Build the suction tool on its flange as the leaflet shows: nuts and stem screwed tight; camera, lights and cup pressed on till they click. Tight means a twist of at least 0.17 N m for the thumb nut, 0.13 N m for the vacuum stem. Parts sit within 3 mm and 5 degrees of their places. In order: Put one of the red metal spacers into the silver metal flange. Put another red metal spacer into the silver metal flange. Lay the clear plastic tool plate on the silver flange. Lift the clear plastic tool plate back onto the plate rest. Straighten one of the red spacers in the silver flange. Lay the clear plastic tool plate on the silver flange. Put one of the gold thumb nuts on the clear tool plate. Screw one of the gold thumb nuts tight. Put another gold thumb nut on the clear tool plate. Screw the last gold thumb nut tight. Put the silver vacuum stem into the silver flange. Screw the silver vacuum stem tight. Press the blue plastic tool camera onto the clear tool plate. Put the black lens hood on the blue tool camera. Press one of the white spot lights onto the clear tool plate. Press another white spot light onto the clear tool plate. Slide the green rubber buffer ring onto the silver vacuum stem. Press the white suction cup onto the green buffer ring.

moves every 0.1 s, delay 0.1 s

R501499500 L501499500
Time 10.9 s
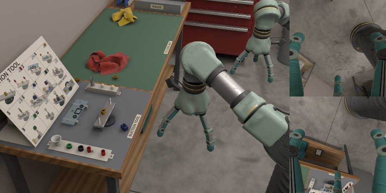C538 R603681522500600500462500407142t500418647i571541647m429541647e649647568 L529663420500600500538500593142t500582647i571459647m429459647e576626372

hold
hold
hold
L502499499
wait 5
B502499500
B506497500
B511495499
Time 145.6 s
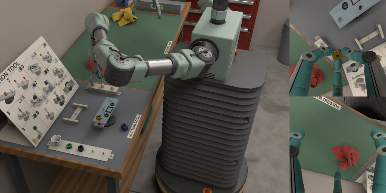C538 R503681658500600500464500407142t500418647i571541647m429541647e548647705 L452704544499600499482499402019t500518646i515492646m485492646e478656480

L523518467500444500500
L520531474500448500500
L515537483500457500500
L509534490500469500500
L505525496500480500500t500492496m510505495
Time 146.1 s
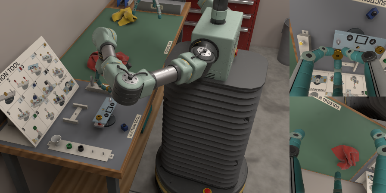C538 R503681658500600500464500407142t500418647i571541647m429541647e548647705 L459716534500600499549500413019t500518646i515492646m485492646e484666469

hold
L502505500
hold
hold
hold
hold
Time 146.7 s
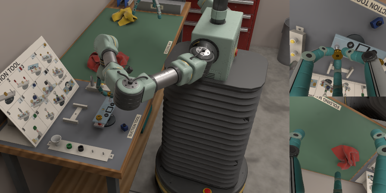C538 R503681658500600500464500407142t500418647i571541647m429541647e547647705 L459719533500600499557500418019t500518646i516492646m485491646e485669468

hold
L501498502i489505495
hold
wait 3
L501501500
L500504500
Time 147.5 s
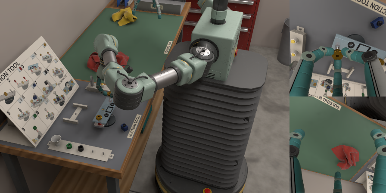C538 R503681658500600500464500407142t500418647i571541647m429541647e548647705 L459719534500600499557500418019t500517646i515491646m485491646e484669469

L500507500
L500507500
L501506500
L501505500e499501501
L502505500e499499502
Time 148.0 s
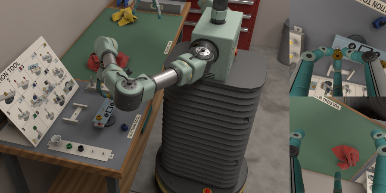C538 R503681658500600500464500407142t500418647i571541647m429541647e547647705 L459723534500600499557500418019t500517646i515491646m485491646e484670468

L502505500
L501503501
Lt500493497i489507494m510504495
hold
hold
L501500500500525500500
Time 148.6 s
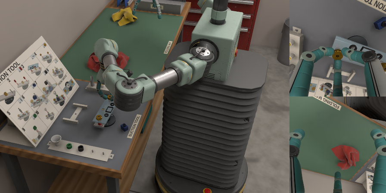C538 R503681658500600500464500407142t500418647i571541647m429541647e548647705 L459724534500600499557500418019t500518646i515491646m485491646e484670468

L501500500500549500500
L501499500500570500500
L501499500500575500500
L500499500500577500500
L500500500500577500500e500492501
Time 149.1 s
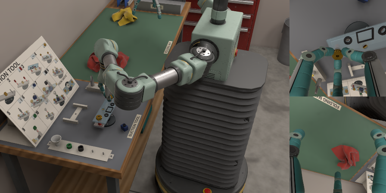C538 R503681658500600500464500407142t500418647i571541647m429541647e548647705 L459724534500600500473500404019t500518646i515491646m485491646e485668468

L500499500500578500500
L500499500500578500500
L500499500500577500500
L500499500500577500500e499492503
L500499501500577501500
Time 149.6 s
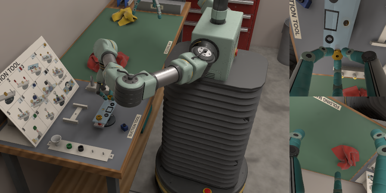C538 R503681658500600500464500407142t500418647i571541647m429541647e547647705 L459724534500600500402500482019t500517645i515491646m485491646e485665468

L501499501500577501500
L501499501500577501500
L501499501500578500500e499491503
L501499501500578500500
L501499500500578500500
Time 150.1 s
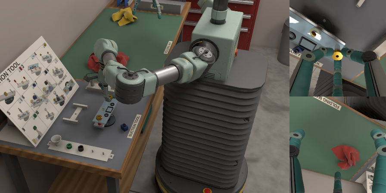C538 R503681658500600500464500407142t500418647i571541647m429541647e547647705 L459724534500600500432500573019t500517645i515490646m485491646e485663469

L501499500500577500500
L501499500500577500500i491508494m512504495
L501499500500577500500e499492504
L501499500500577500500
L501499500500577500500
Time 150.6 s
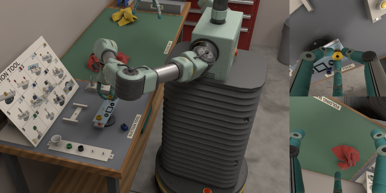C538 R503681658500600500464500407142t500418647i571541647m429541647e547647705 L459724534500600500546500589019t500517646i515491645m485491646e486659469

L501499500501577500500
L501499500500578500500
L501499500500578500500e500491503
L501499500500578500500
L501499500500573500500
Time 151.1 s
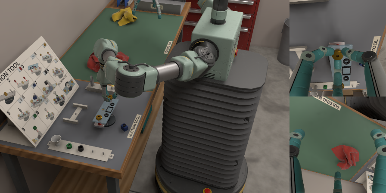C538 R503681658500600500464500407142t500418647i571541647m429541647e547647705 L459724534500600500600500497019t500518646i515491646m485491646e486656470

L501499500500552500500
L501499501500528500500
hold
hold
hold
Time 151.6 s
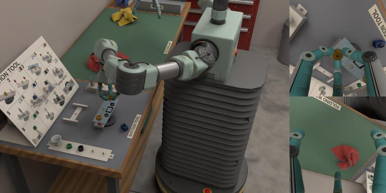C538 R503681658500600500464500407142t500418647i571541647m429541647e548647705 L459724534500600500588500452019t500518646i515492645m485491646e486655470

L501499500500496500500t500494498i493505497m508502497
L501499500500490500500t500498499i497502499m503501499
L501499501500469500500t500501500i501500500m499500500
L501499501500448500500t500502500i502499500m498499500
L501499501500431500500t500502500i502498500m497499500e498504500
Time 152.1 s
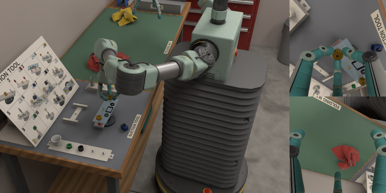C538 R503681658500600500464500407142t500418647i571541647m429541647e548647705 L459724534501600500598499479022t500519646i517492646m484490646e486656470

L501499500500425500500
L501498500500423501500
L501498500500423501500
L501498500500423500500
L501498500500423500500t500501500i501499500m499499500
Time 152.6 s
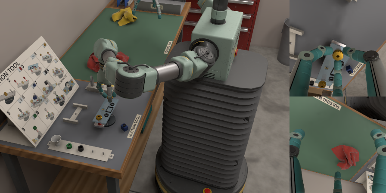C538 R503681658500600500464500407142t500418647i571541647m429541647e547647705 L459724534500600500564500577026t500521646i518490646m482489646e486658469

L501499500500423500500t500502500e498505501
L501499500500423500500m499499500
L501499500500423500500
L501498500500423500500m499500500
L501498500500423500500i501499500
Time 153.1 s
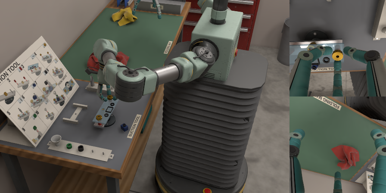C538 R503681658500600500464500407142t500418647i571541647m429541647e548647705 L459724534500600500469500595029t500523646i519489646m481488646e486660469

L502499500500424500500
L502499500499424500500e497505502
L501499500499423500500
L501498501500423500500
L501498501500423500500
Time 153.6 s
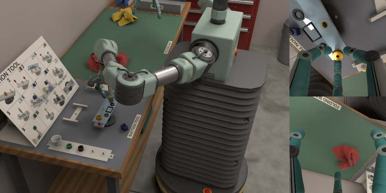C538 R503681658500600500464500407142t500418647i571541647m429541647e547647705 L459724534500600500400500503030t500523646i520488646m480489646e485664468

L501499500500423500500
L501499500500423500500e497505503
L501499500500423500500
L501498500500423500500
L502499500500423500500
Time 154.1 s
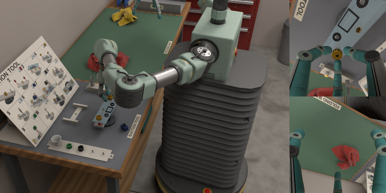C538 R503681658500600500464500407142t500418647i571541647m429541647e547647705 L459724534500600500453500412030t500523646i520488646m480489646e485667468

L501499500500423500500
L501499500500423500500
L501498500500427500500e497506503
L501498500500448500500
L501498500500472500500
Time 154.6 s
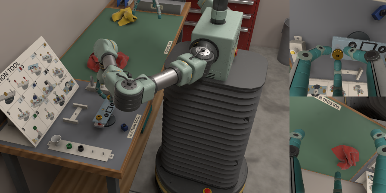C538 R503681658500600500464500407142t500418647i571541647m429541647e547647705 L459724534500600500547500412030t500523646i520488646m480489646e484670468

hold
hold
hold
L501499501500503500500t500497500i497502500m503502500
L501499501500509500500m504502500
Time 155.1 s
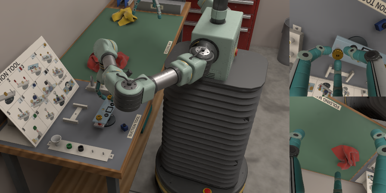C538 R503681658500600500464500407142t500418647i571541647m429541647e547647705 L459724534500600500559500419029t500522646i520488646m480489646e484670468

L501499501500530500500t500496500m504502500
L502499500500552500500t500496500i497502500m504502500
L501498500500569500500t500501500i497502500m504502500
L501498500500575500500i497502500m501500500e500491501
L501498500500576500500t500499500i499501500m503501499
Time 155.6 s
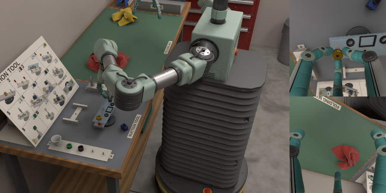C538 R503681658500600500464500407142t500418647i571541647m429541647e547647705 L458724534500600500494500400023t500520646i516489647m484491647e484669468

L502499500500577500500t500493498i494505496m508504496
L501499500500577501500t500489496i489508493m512507493
L501499500500577500500t500489495i486508492m514507492e500491501
L501498500500577500500t500491496i488508493
L501498500500577500500m514505493
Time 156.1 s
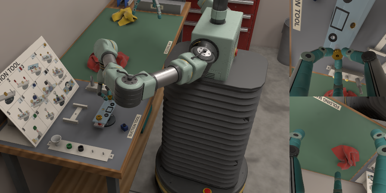C538 R503681658500600500464500407142t500418647i571541647m429541647e548647705 L459724534500600500408500461018t500517645i515489646m485493646e485665469

L501498500500577500500i489509494m515505493
L501498500500577501500m515504493
L501498500500577501500e500491502
L501498499501577500500
L500498499500577500500
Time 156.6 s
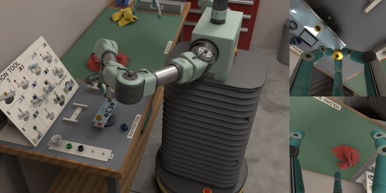C538 R503681658500600500464500407142t500418647i571541647m429541647e547647705 L459725534500600500425500566018t500517646i515490646m485493646e485662469

L500498499500577500500
L500498500500577501500
L500498500500577500500m516503493
L500498500500577500500e500491502
L500498500500577500500
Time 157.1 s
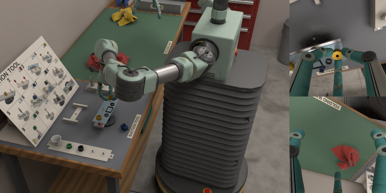C538 R503681658500600500464500407142t500418647i571541647m429541647e547647705 L459725534500600500515500599018t500517646i515490646m485493646e486660469

L499498500501577500500
L499498501501577500500
L499498501500577500500e499491504
L500498501500577501500
L500498501500577501500
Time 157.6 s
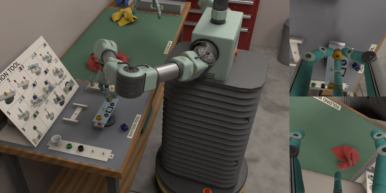C538 R503681658500600500464500407142t500418647i571541647m429541647e547647705 L459725533501600500595499531018t500517646i515490646m486492646e486657469

L500498501500573500500
L500498501500552500500
L501498501500528500500
Li487507494m516502493
hold
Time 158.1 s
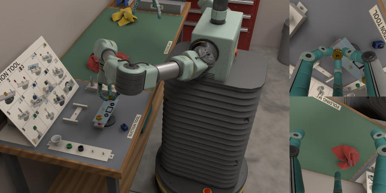C538 R503681658500600500464500407142t500418647i571541647m429541647e547647705 L459725533500600499589499454018t500517646i515490646m486492646e486655470

hold
L501498502500497500500t500493497i490506495m511503495
L501498502500490500500t500498499i496502498m504501498
L501498502500469500500t500501500i501500500m499500500e498500502
L501498501500447501500t500502500i502499500m498499500
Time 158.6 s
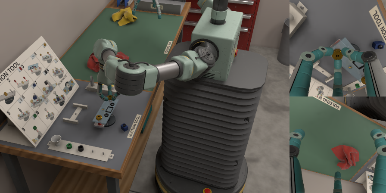C538 R503681658500600500464500407142t500418647i571541647m429541647e547647705 L459725533501600499593499463020t500518646i516490646m485492646e486655470

L501498501500431501500t500503500i503498500m498498500
L501499501500424501500
L501499500500423500500i501499500m499499500
L501499500500423500500e498506499
L501499500500423500500
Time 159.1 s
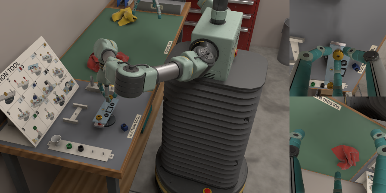C538 R503681658500600500464500407142t500418647i571541647m429541647e548647705 L459724534500600500585500553026t500521646i519488646m483489646e486657470

L501499500500423500500i501500500m498499500
L502499500500423500500t500501500
L502498500500423500500
L501498500500424501500e498504502
L501498500500423501500m499500500
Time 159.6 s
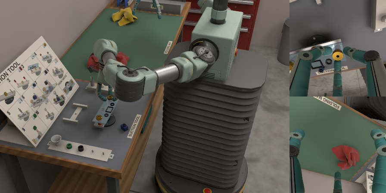C538 R503681658500600500464500407142t500418647i571541647m429541647e548647705 L459724534500600500479500598029t500522646i519488646m481489646e486661469

L501499501500423500500t500501500
L501499501500423500500
L501499500500423500500
L501499500500423500500
L502499500500423500500e498505501
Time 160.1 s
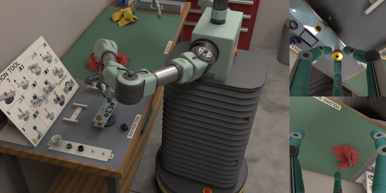C538 R503681658500600500464500407142t500418647i571541647m429541647e547647705 L459725534500600500403500525030t500523646i519488646m480489647e485664468

L501498500500424500500
L501498500500424500500
L501498500500423500500
L501499500500423500500
L501499501500423500500
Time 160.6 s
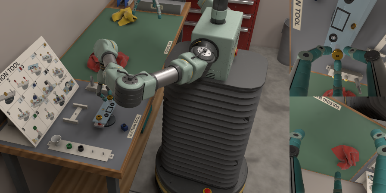C538 R503681658500600500464500407142t500418647i571541647m429541647e547647705 L459724534500600500435500424030t500523646i519488646m480489647e485667468

L501499501500423500500e497507502
L501499500500423500500
L501499500500423500500
L501498500500427500500
L502498500500448500500
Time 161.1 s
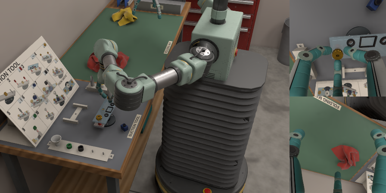C538 R503681658500600500464500407142t500418647i571541647m429541647e547647705 L459725534500600500539500408030t500523646i519488646m480489647e484670468

L501498500500472500500
hold
hold
hold
L501499500500503500500t500497500i497502500m504502500
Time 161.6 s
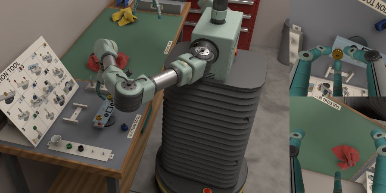C538 R503681658500600500464500407142t500418647i571541647m429541647e547647705 L459724534500600500560500420030t500523646i519488646m480489647e484671468

L501499500500509500500t500496500i496503500e499495502
L501499501500530500500m504502500
L501498501500552500500t500496500i496503500m504503500
L501498501500569500500t500499500i498501499m502501499
L502499500500575500500t500496498i494504497m506503497
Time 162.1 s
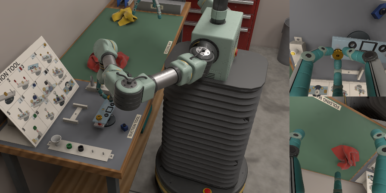C538 R503681658500600500464500407142t500418647i571541647m429541647e547647705 L459724534500600500516500401022t500519647i516490647m484492647e484669469

L502499500500576500500t500492496i489507494m511505494
L501499500500577500500t500490495i488510492m512506493
L501498499500577500500t500491496i489510493e500490502
L501498500500577500500
L501498500500577500500
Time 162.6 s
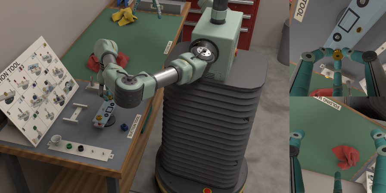C538 R503681658500600500464500407142t500418647i571541647m429541647e548647705 L459725534500600500426500433019t500518645i514490646m486492645e485667469

L500498500500577501500
L500498500501577501500
L500498500501577500500
L500498500500577500500i491511493e500491502
L500498500500577500500
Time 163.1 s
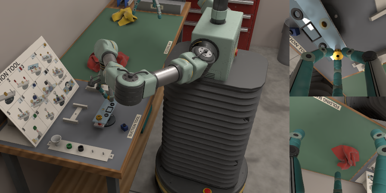C538 R503681658500600500464500407142t500418647i571541647m429541647e547647705 L459725534500600500412500547019t500518645i514490646m486492645e485663468

L500498500500577501500
L500498500501577501500
L500498500501577501500
L500498501500577500500e499490503
L500498501500577500500
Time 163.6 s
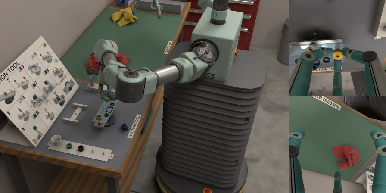C538 R503681658500600500464500407142t500418647i571541647m429541647e547647705 L459725533500600501492499600019t500518645i514490645m486492645e486661468

L500497501500577500500
L500498501500577500500
L500498501500577501500
L501498502500577501500i491511494m510506495e499491504
L501497502500577500500
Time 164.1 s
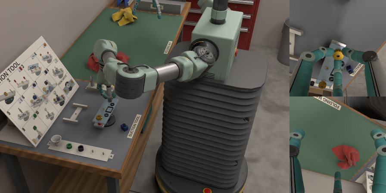C538 R503681658500600500464500407142t500418647i571541647m429541647e547647705 L459725533500600500591500541019t500518646i514491645m486492645e486657469

L501497501500577500500
L501498501500573500500
L502498501500553500500
L502498501500529500500
hold
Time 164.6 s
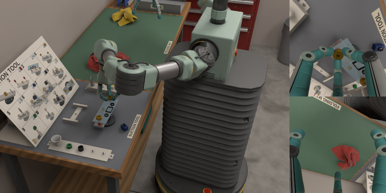C538 R503681658500600500464500407142t500418647i571541647m429541647e547647705 L458725534500600500589500455019t500518646i515491645m486492645e486655470

hold
hold
hold
L502498501500496500500t500495498i495506498m505503498
L502498501500489500500t500499500i499500500m501500500
L502498500500469500500t500502500i501499500m499499500
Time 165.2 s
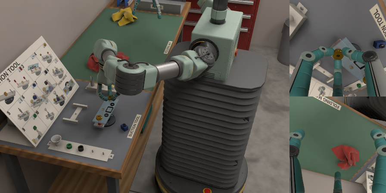C538 R503681658500600500464500407142t500418647i571541647m429541647e547647705 L458725534500600500590500456020t500519646i515491646m486491646e486655470

L502498500500448500500t500503500i502499500m498499500e499501501
L502498500500431500500i502499499
L501499500500425500500
L501499500500423500500t500499500
L501499500500423500500t500499500m500501499
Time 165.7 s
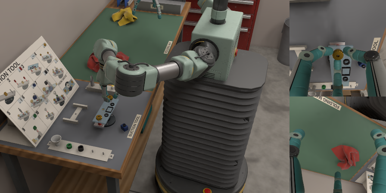C538 R503681658500600500464500407142t500418647i571541647m429541647e548647705 L459725534501600500594500533025t500522646i517490645m484490646e486656470

L501498500500423500500
L501498501500424500500
L501499501500424500500e498505501
L502499500500423500500
L501499500500423500500
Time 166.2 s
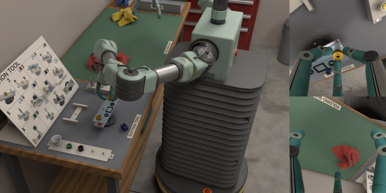C538 R503681658500600500464500407142t500418647i571541647m429541647e548647705 L459725534501600501502499600025t500521646i518490645m483490646e486660469

L501498500499423500500
L501498500499423500500
L501499501499423500500
L501499501500423501500e498504501
L501499500500423501500
